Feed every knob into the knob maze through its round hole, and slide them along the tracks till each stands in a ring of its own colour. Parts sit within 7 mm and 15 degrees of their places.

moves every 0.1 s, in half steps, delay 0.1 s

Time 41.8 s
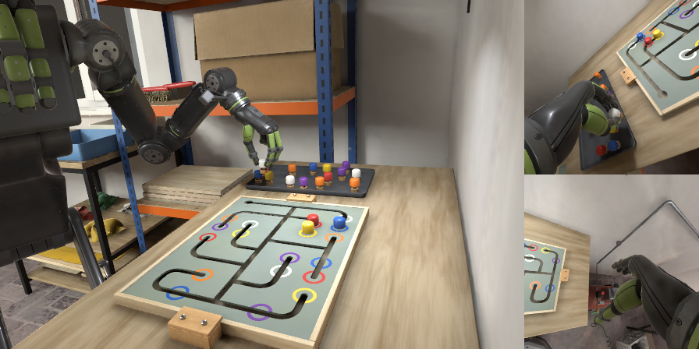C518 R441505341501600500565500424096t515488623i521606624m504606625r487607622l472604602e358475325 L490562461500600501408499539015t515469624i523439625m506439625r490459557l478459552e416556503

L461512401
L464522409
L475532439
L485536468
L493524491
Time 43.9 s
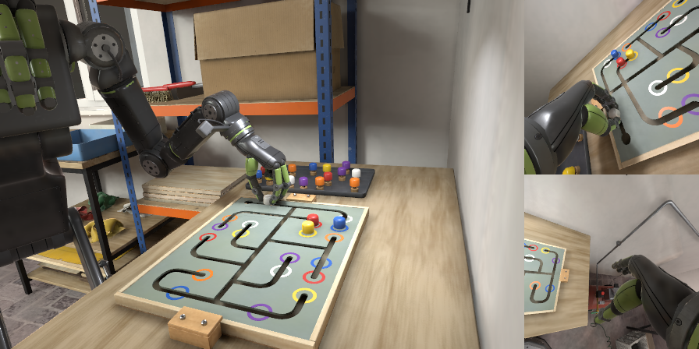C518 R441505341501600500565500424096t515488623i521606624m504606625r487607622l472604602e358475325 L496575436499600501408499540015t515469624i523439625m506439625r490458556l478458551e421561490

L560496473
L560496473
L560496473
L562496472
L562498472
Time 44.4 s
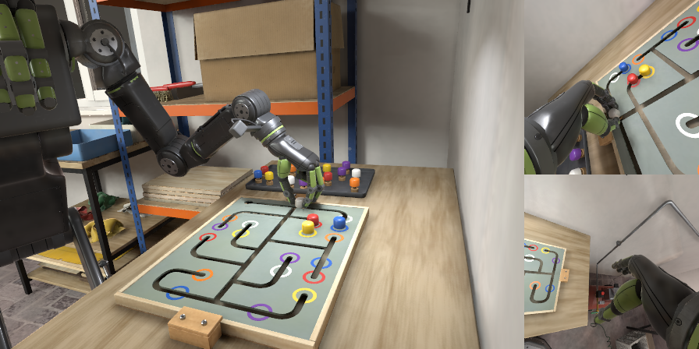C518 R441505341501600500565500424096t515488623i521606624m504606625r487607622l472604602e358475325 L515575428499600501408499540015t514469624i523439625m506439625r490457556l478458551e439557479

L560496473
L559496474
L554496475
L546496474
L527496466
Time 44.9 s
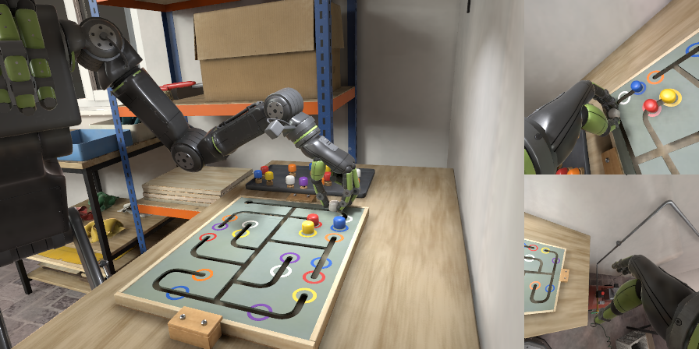C518 R441505341501600500565500424096t515488623i521606624m504606625r487607622l472604602e358475325 L529575421499600501408499540015t514469624i523439625m506439625r490457556l478458551e449553472

L511496459
L496498460
L488498469
L488496481
hold
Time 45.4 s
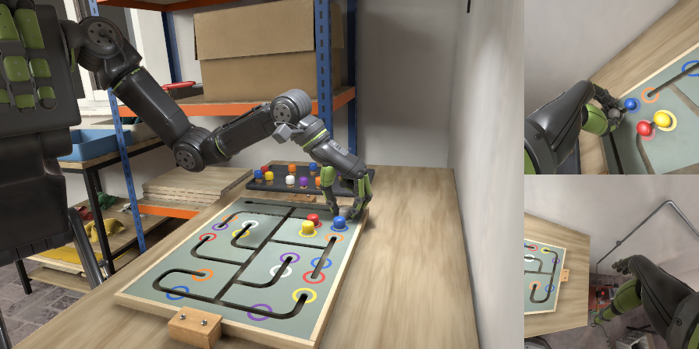C518 R441505341501600500565500424096t515488623i521606624m504606625r487607622l472604602e358475325 L531575412499600501408499540015t514469624i523439625m506439625r490457556l478458551e452551465

hold
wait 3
Lt500495499i500502499m500503499
L497492500t499500500i500501500m500501500
L497476500t500502500i500498500m500498500
L498458507t500504500i500495500m500496500
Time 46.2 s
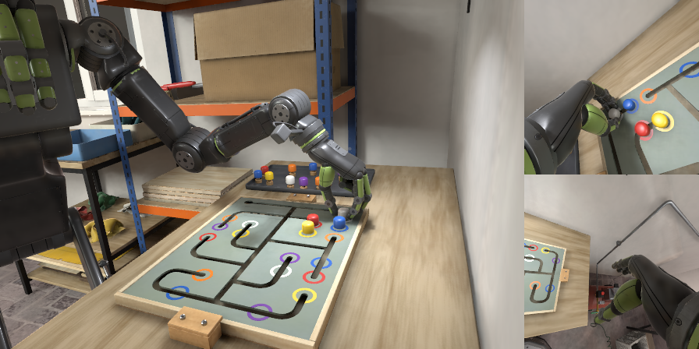C518 R441505341501600500565500424096t515488623i521606624m504606625r487607622l472604602e358475325 L531575411500600501408499540016t514470624i523439625m506438625r490457556l478458551e452551464

L507456538t501510500i500487500m500488500r500501502l500501501
L514466573t501509500r500502504l501503503
L518482595r500501503l500501504
L519492599i500498500m501498500r500501506l500501503
L521496601l500499504
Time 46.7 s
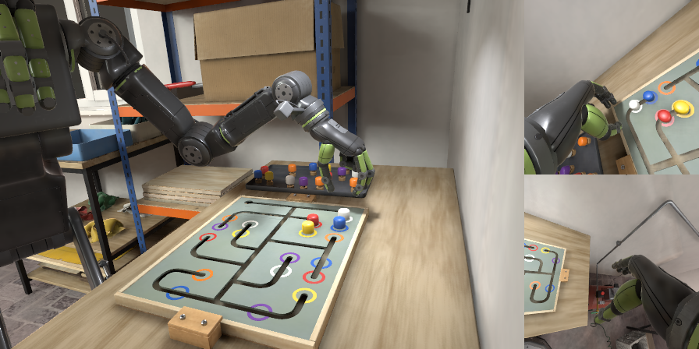C518 R441505342501600500565500424096t515488623i521606624m504606625r487607622l472604602e358475325 L534567427500600500408499540038t515480624i523426625m506426626r490459560l478460554e454549475

L521496601r500501505l501501504
L519498602t500500501r500500502l501501504
L519498599r500500502
L521496601
L521496601
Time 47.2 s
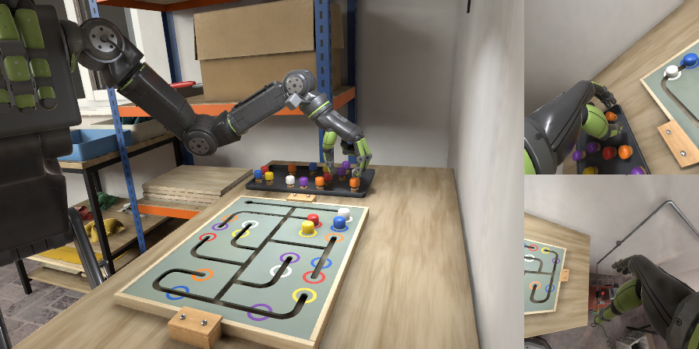C518 R441505341501600500565500424096t515488623i521606624m504606625r487607622l472604602e358475325 L540567452500600500408499540039t515480625i523426625m507426626r490460565l479461559e453546487

L519496602
L518498600
L519498599
L518498595
L513504571
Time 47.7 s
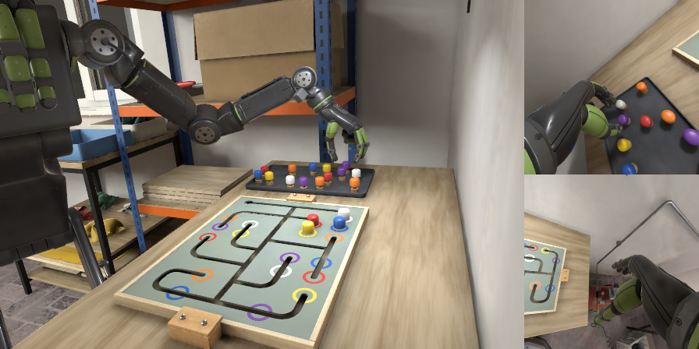C518 R441505341501600500565500424096t515488623i521606624m504606625r487607622l472604602e358475325 L546567479499600500408499540039t515480625i523426625m507426626r490460566l479461559e454541498

L507512545
L502510522
hold
hold
L497496500
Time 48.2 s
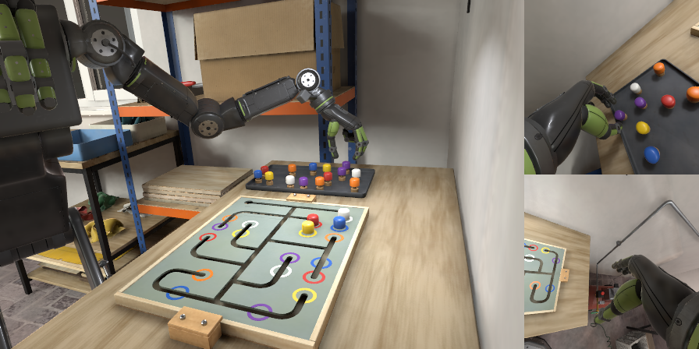C518 R441505341501600500565500424096t515488623i521606624m504606625r487607622l472604602e358475325 L548569490499600500408499540039t515480625i523426625m507426626r490460566l479461560e454538501

L497500500t500493500i500506500m500507500
L497512500t500487500i500512500m500513500
L497524500t500487500i500512500m500513500
L497526500t501496499i500502500m500502499
L497518500t501492498i500504499m500504498r500500498l500499499
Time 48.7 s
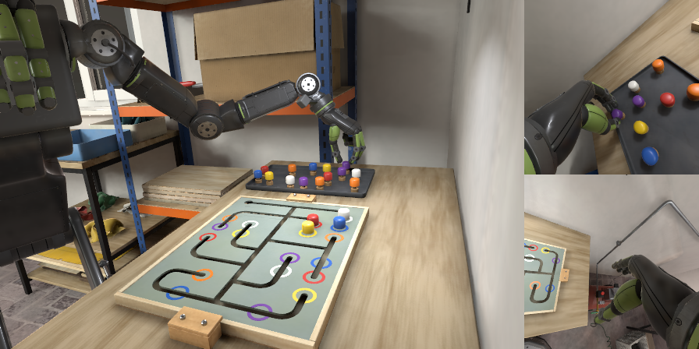C518 R441505341501600500565500424096t515488623i521606624m504606625r487607622l472604602e358475325 L548573490499600500408499540015t515468625i523438626m507438626r490460566l479461560e454539500

L496510501t501491497r500500497l500500498
Li499505499m499506499l501500497
Lt500491498i499505499r500500497l501500497
L497494500t500490497i499506498m499506498r500500497
L497474500t500489497r500500497l500500498
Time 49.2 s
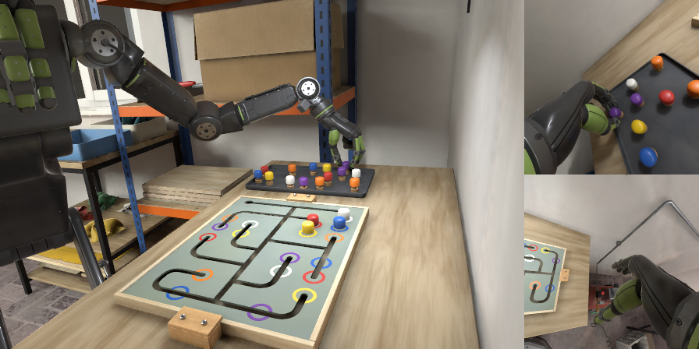C518 R441505341501600500565500424096t515488623i521606624m504606625r487607622l472604602e358475325 L548575490499600501408499540015t515468624i524437625m506438625r490460562l479461556e453539500

L493452498t501487496i499507498m500506497r500500497l500500498
L471440479e493506501
L442444459r500499497l500499498
L423464444
L412484437
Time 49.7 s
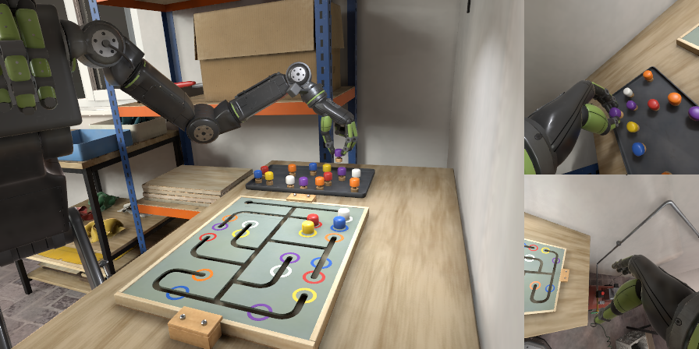C518 R441505341501600500565500424096t515488623i521606624m504606625r487607622l472604602e358475325 L538563483500600501408500540014t515467624i524437625m506439625r490459558l479460553e448544500

L410498434r499499499l500499499
L410500434
L410498434
L410498434r500499499l500499499
L407500433
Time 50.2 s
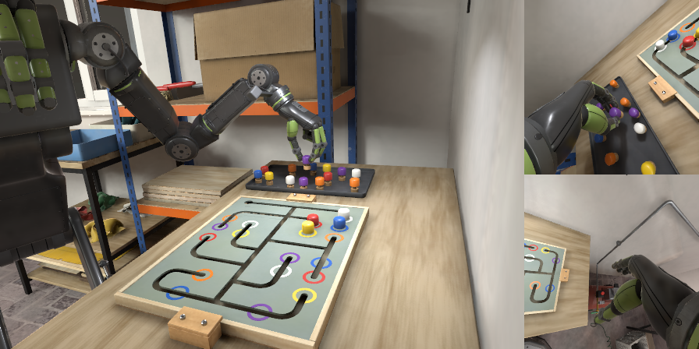C518 R441505341501600500565500424096t515488623i521606624m504606625r487607622l472604602e358475325 L517562467500600501408500539014t515467624i524437625m506439625r490458557l478459552e436552498

L408498435
L410500434
L413502434
L414512435
L419522442
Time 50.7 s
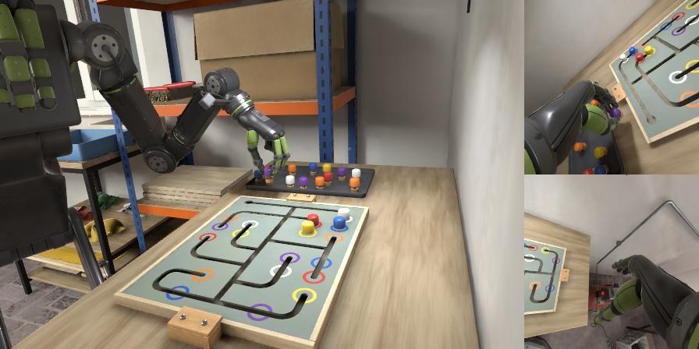C518 R441505341501600500565500424096t515488623i521606624m504606625r487607622l472604602e358475325 L493563449500600501408500540014t515467624i524437625m506439625r490457556l478458551e423559493

L444532460
L468536479
L488524491
L496508498
hold
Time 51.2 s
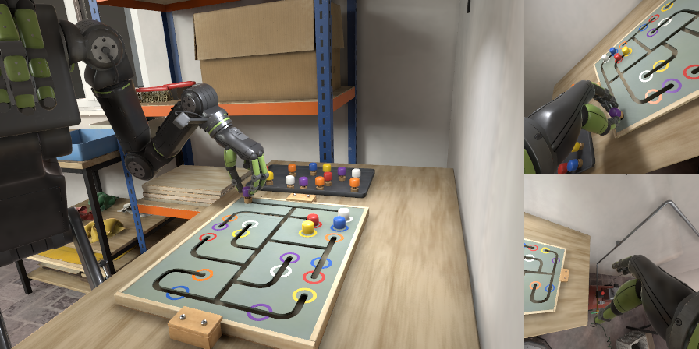C518 R441505341501600500565500424096t515488623i521606624m504606625r487607622l472604602e358475325 L483570441500600500408499540014t515467624i524437625m506439625r490457556l478458551e411562490

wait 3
L497498502
L497500505
L497506502
L497512502
L497516500
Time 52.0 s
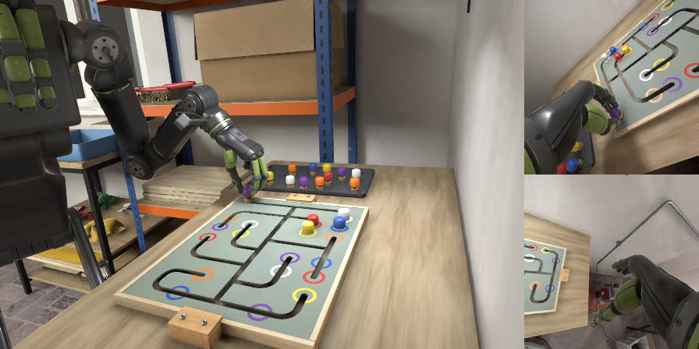C518 R441505341501600500565500424096t515488623i521606624m504606625r487607622l472604602e358475325 L483572442499600500408499540014t515467624i524437625m506439625r490457556l478458551e409562491

L499514498t500488496i498508497m501505498
L509506495
L523500490
L541496481
L554496475
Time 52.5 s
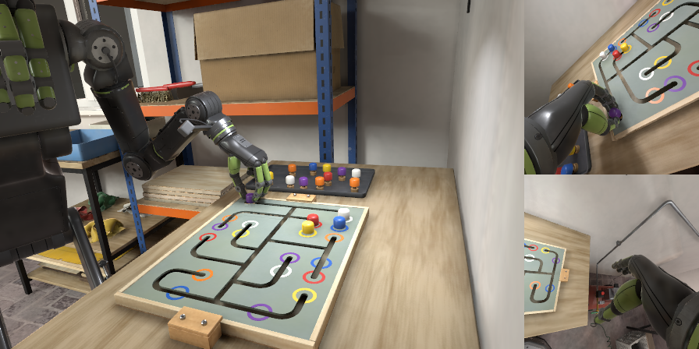C518 R441505342501600500565500424096t515488623i521606624m504606625r487607622l472604602e358475325 L486574440499600500408499540014t513468624i523438625m507438625r490457556l478458551e413562489

L563496473
L562498472t503487496i499506498
L560496473
L557496476
L541496481
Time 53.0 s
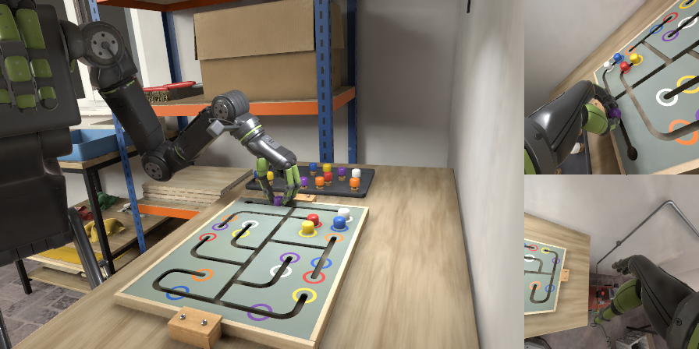C518 R441505341501600500565500424096t515488623i521606624m504606625r487607622l472604602e358475325 L503574433499600501408499540014t514468624i523438625m507438625r490457556l478458551e429561481

L523496484
L501496476
L483496462
L475496449
L474498447
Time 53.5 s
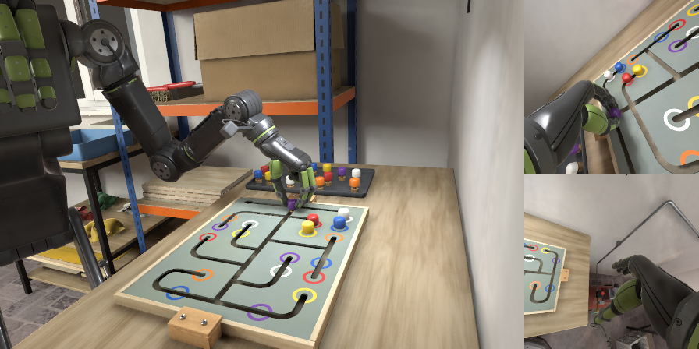C518 R441505342501600500565500424096t515488623i521606624m504606625r487607622l472604602e358475325 L506574425499600500408499540014t514467624i523438625m507438625r490457556l478458551e432561476

L478498466
L479498493
L467498513
L449498522
L437496527e449512522
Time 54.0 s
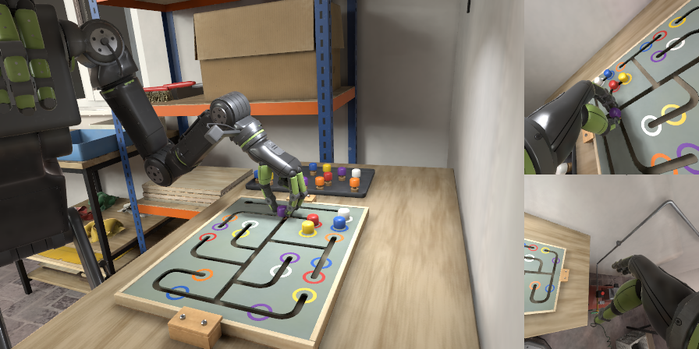C518 R441505341501600500565500424096t515488623i521606624m504606625r487607622l472604602e358475325 L500574420500600501408499540014t515467624i523438625m507438625r490457556l478458551e429562475

L433496527
L432498530
L434498529e453496547
L441498516e471492548
L449498497e483494526
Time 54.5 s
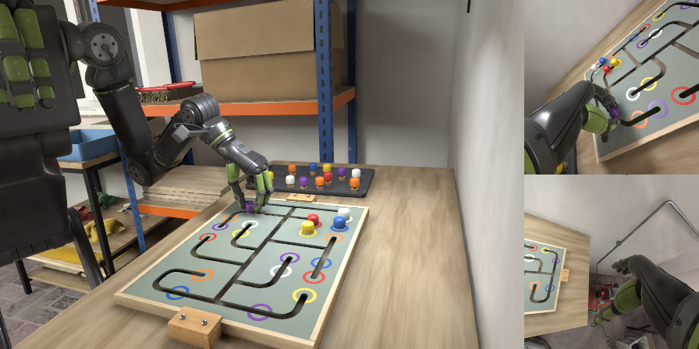C518 R441505341501600500565500424096t515488623i521606624m504606625r487607622l472604602e358475325 L482574428500600500408500540014t515467624i523438625m507438625r490457556l478458551e413563486

L461498472e491502495
L470498455e509504483
L473498443e524502479
L474498441e519504470
L479498453
